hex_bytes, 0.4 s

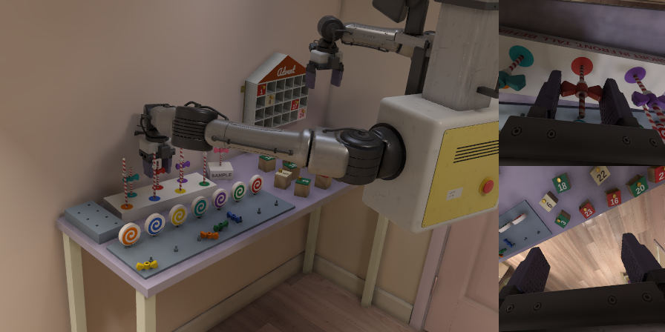R 269 416 1624, 0 100 0, 87 0 50, 94. L -232 668 1417, 0 100 0, 76 0 65, 51. Base. Camera 764, 3 41 91, 100 -7 0

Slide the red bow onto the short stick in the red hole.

8008008008008008000008028017F9800800800529800800800
